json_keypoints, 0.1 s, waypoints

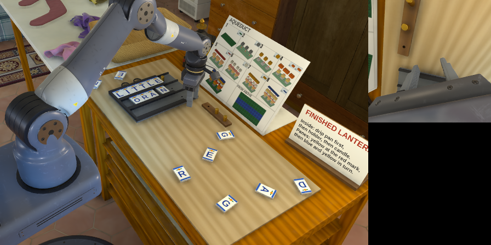R 638 32 74, -1 0 -100, -90 -43 1, 51. Base. Camera -189 -713 878, 56 53 -64, 72 -69 6
{"arm": {"points": [638.4, 32.3, 194.3, 669.7, 47.3, 74.1, 605.7, 16.4, 74.5]}, "base": [0.0, 0.0, 0.000]}

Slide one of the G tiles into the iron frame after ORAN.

{"arm": {"points": [639.6, -24.1, 194.3, 667.7, -3.9, 74.1, 610.1, -45.5, 74.6]}, "base": [-0.1, -0.2, 0.000]}
